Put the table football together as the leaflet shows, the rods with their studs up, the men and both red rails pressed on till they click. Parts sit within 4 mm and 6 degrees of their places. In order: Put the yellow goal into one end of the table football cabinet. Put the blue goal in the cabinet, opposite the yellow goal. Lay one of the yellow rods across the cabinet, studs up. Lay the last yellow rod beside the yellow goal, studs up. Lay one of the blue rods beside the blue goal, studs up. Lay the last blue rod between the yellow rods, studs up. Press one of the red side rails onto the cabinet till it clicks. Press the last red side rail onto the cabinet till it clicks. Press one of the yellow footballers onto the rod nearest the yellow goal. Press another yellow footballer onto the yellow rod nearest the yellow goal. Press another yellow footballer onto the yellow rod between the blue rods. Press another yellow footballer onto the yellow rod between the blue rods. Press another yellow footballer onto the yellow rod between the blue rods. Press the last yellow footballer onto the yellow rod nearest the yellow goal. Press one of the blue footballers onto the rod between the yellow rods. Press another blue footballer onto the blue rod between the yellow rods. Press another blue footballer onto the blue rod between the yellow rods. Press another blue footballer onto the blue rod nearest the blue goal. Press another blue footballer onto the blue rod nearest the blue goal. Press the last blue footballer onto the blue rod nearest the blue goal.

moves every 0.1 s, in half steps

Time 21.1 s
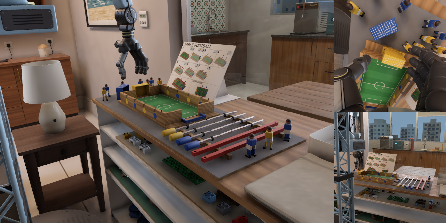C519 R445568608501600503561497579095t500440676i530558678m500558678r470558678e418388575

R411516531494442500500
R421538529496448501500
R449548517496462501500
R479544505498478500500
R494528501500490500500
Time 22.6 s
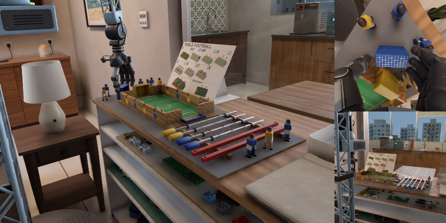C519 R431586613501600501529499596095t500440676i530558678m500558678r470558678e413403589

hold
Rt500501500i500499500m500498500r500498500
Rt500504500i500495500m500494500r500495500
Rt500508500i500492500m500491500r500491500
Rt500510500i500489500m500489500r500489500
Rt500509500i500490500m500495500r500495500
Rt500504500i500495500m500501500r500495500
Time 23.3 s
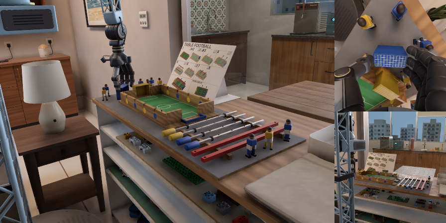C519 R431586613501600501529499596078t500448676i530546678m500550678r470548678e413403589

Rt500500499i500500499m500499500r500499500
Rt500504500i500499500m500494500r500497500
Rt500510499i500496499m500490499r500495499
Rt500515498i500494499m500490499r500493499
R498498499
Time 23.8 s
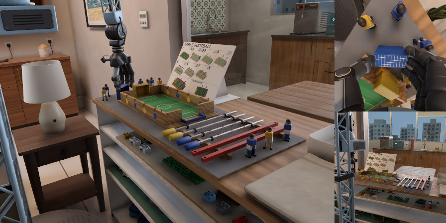C519 R431586613501600501529499596076t500452675i530542677m500551678r470541677e413403589

R498478499500508500500t500515498i500494500m500485499r500494500
R497454497500520500500i500494500m500482499r500495500
R504428491500534502500r500495500
R513414478499546502500t500511499m500484499r500498500
R530418463499554502500t500508499i500501500m500486499r500501500e506448453
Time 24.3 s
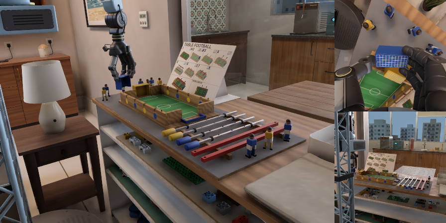C519 R433570610500600500554500584076t500454675i530536677m500552678r470536677e410390581

R540432448498558500500t500505500i500503501m500487500r500503501e515460455
R549452440498562500500t500504500i500505501m500488500r500504501e529474460
R555466434498566500500t500502500i500504500m500489499r500504500e539488467
R555480432499568502500t500503500i500502500e542498477
R555486434498568500500t500506500i500499500m500486499r500500499e543506483
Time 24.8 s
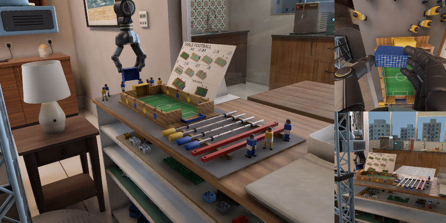C519 R447559594499600500592501539077t500451676i530540678m500551678r470540678e413379570

R555492434498570500500t500511499i500497500m500485499r500497500e540512488
R553496433498570500500t500516497i500495499m500484498r500495499e539518492
R553500433496570501500m500484498e539522498
R551502435496570499500t500514498m500485499e536526503
R552502437498572499500t500510499i500500501m500486499r500500501e533530506
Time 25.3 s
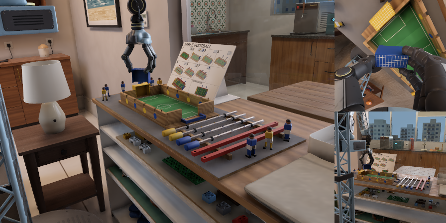C519 R462558577497600498597502474076t500453675i530536677m500552678r470536677e421379564

R552500437498574499500t500507500i500502501m500487499r500502501
R552500437496572499500t500505500i500504501m500488499r500504501
R552502437496572499500t500503500i500504500m500489499
R552502437496572499500t500503500r500503500
R551502435496572499500t500504500i500501500m500487499r500501500
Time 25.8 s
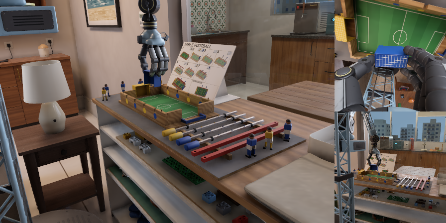C519 R476558560496600497559500419077t500451676i530540678m500551678r470540678e426382563

R551500435496572499500t500508499i500499500m500486499r500499500
R551500435495572497500t500513498i500496499m500484498r500496499
R553502435495570497500t500516497i500495499m500483498r500495499
R555502432495570497500t500515498
R555502432495570497500t500512499i500499500m500486499r500499500
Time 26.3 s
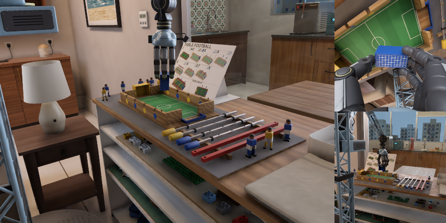C519 R491558543495600496496496400075t500453676i530536677m500551678r470535677e432388564

R555502432495568497500t500508499i500502500m500487499r500502500
R556504430496566499500t500506500i500503501m500488500r500504501
R560504429495564497500t500504500i500504501m500489499r500504501e550576518
R562508426495562497500t500503500r500503501e553580515
R559512425495560497500t500505500m500487499e558582508
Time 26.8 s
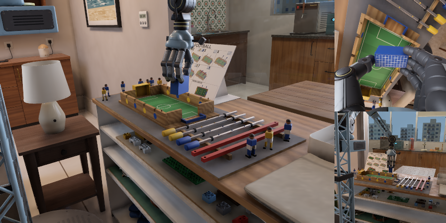C519 R507559524493600496440492420077t500451676i530539678m500551678r470539678e442399564

R559522425495554497500t500508499i500499500m500486499r500499500e564588500
R556532430495548497500t500512498i500497499m500485498r500497499e564590494
R538540453498536499500t500513498m500484498e553586499
R515540478498524499500
R502524493t500510499m500487499
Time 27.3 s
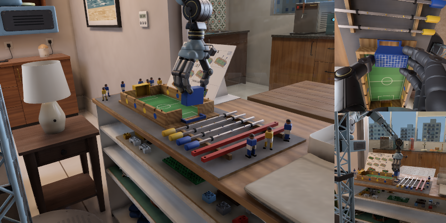C519 R517568512492600495416490446076t500452676i530537677m500551678r470537677e454414562

R498508499t500508499i500501500m500488499r500501500
R498500499501500498500t500507499
Rt500506499i500502500m500488499r500502500
Rt500506500r500502501
Rt500507500m500486499r500501501
R494502500t500510499i500499500m500485498r500499500
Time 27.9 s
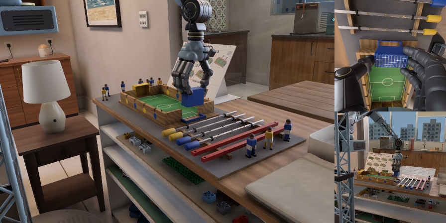C519 R518568512493600495416491446076t500451676i530538677m500551678r470539678e455414562

R492506502t500512498i500498500m500484498r500497499
R494506501
R498506500m500486499r500499500
R498508499t500510499m500487499
R498512499t500508499i500501500m500488499r500501500
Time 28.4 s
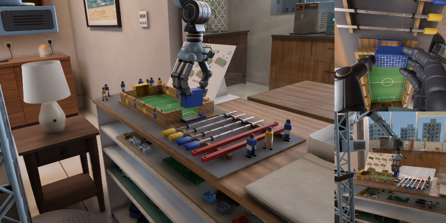C519 R517570512493600495416491446076t500452676i530537677m500551678r470537677e455414562

R500510500t500506499r500502500
R502506500t500505500i500502501
R500504498501500496500m500489500
R495506495504500493500t500507500m500486499
R492510494508500490500t500510499i500498499m500484498r500499500
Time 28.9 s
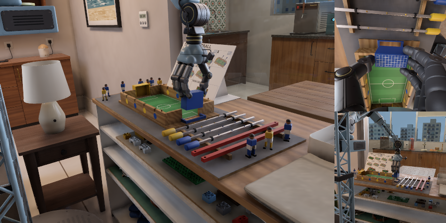C519 R517571513495600496416494446076t500452676i530539678m500551678r470538677e456414561

R492516494508500490500
R493522496504500493500
R495526497m500487499
R496524499i500501501m500488499
R497520497t500509499
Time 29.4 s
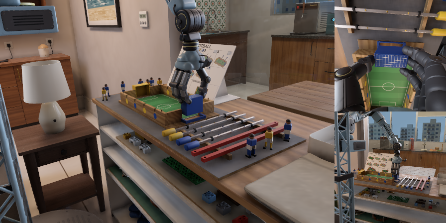C519 R516577512500600499416500446076t500452676i530537677m500551678r470538677e459414556

Rt500508499r500501500
R498504499
Rm500488499
R498502499i500501500
hold
Rm500487499
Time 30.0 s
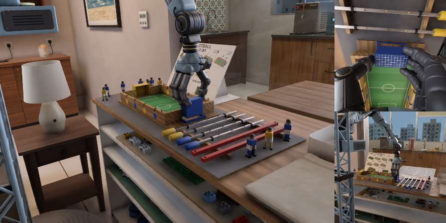C519 R516578512500600499416500446076t500452676i530538678m500551678r470538677e460415556

R498502499500500498500
R498504499499500496500i500499500m500486499
R496510499
R495516497
R499518496t500509499m500487499
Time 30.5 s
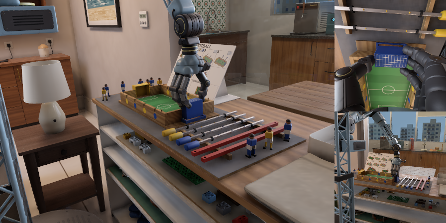C519 R516581512502600499416501446076t500452676i530538678m500551678r470538677e460415556

R501512496
R499508496
R499504496
R499506496
R499508496
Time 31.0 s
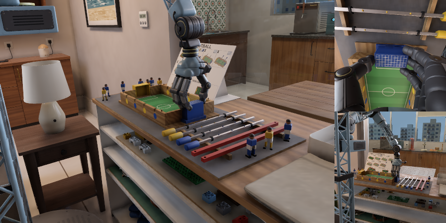C519 R516582511501600499416501446076t500452676i530538678m500551678r470538677e461417555

R498508499
R498504499
Rt500508499i500501500m500488499
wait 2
R498502499t500504500m500494500
Rt500501500i500499500m500499500
Rt500499500i500501500m500501500
Rt500499500r500501500
Rt500499500i500502500m500501500r500502500
Rt500499500i500502500m500501500r500503500
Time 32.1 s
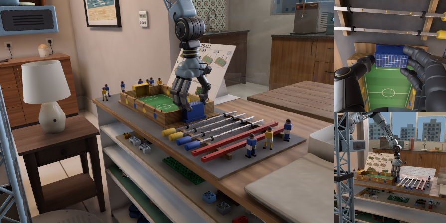C519 R516583511501600499416501446080t500450676i530539678m500553678r470539677e462418555

Rt500495500i500506500m500505500r500506500
Rt500490500i500512500m500508500r500513501
Rt500489500i500517500m500510500r500516501
Rt500492500i500514500m500507500
Rt500497500m500503500r500507500
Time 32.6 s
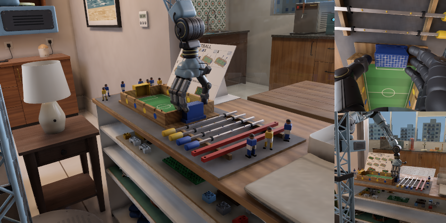C519 R516583511502600499416501446099t500440676i530555678m500563678r470555678e462418555

Rm500499500
R498492499m500498500
R498474499m500497500
R498462499m500497500e486506524
R498462499m500497500
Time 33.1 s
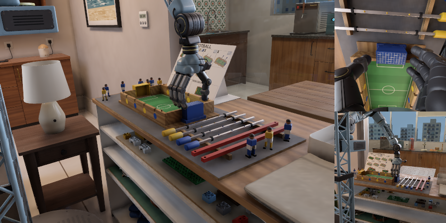C519 R516578511502600499416501446098t500440676i530558678m500561678r470557678e460414556

R498474499m500497500
R497488497
hold
hold
hold
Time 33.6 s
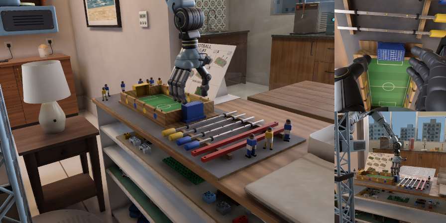C519 R516575511502600499416501446095t500440676i530558678m500558678r470557678e458412556

hold
R513502495500486498500t500501500i500498500m500498500r500498500
R530502490498466499500t500504500i500494500m500495500r500495500
R544502487498442500500t500508500i500491500m500492500r500491500
R550504485496422501500t500510500i500489500m500490500r500489500
